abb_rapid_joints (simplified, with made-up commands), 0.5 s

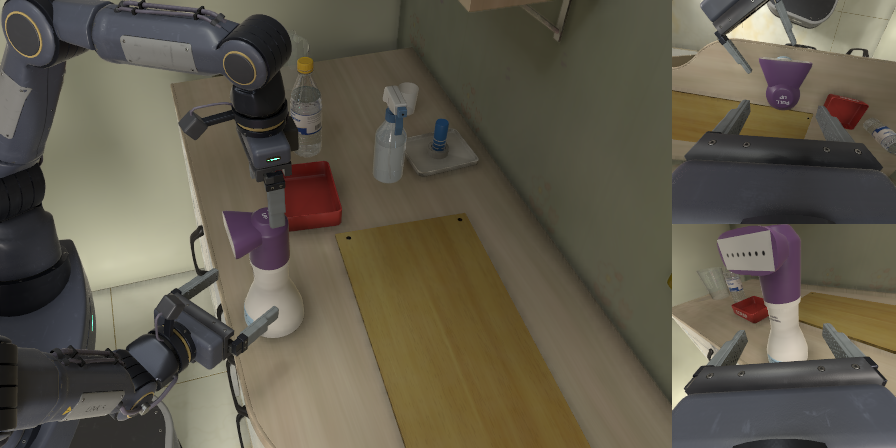R joints 20 31 23 139 -43 -49 -15, 443 -41 120, 68 71 -18, 72 -69 0, 110. L joints -38 38 -8 55 -12 97 42, 495 12 275, 0 0 -100, -20 98 0, 96. Torso joints 397. Base. Camera 490 -688 918, 10 70 -71, 99 -13 2
T_ROB_R: MoveAbsJ [19.9,30.5,22.5,139.0,-43.0,-49.1,-15.1], v10, fine, tool0;
T_ROB_R: g_MoveTo 110.0;
T_ROB_L: MoveAbsJ [-38.1,38.4,-8.3,55.2,-12.2,96.9,42.4], v10, fine, tool0;
T_ROB_L: g_MoveTo 96.0;
Set_torso [396.5];
Set_base [0.0,0.0,0.0];

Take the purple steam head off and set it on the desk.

T_ROB_R: MoveAbsJ [14.2,35.2,23.0,133.3,-36.8,-47.6,-17.8], v80, fine, tool0;
T_ROB_R: g_MoveTo 84.0;
T_ROB_L: MoveAbsJ [-37.4,38.0,-8.2,62.9,-12.3,89.7,42.6], v80, fine, tool0;
T_ROB_L: g_MoveTo 84.0;
Set_base [0.1,0.0,0.0];
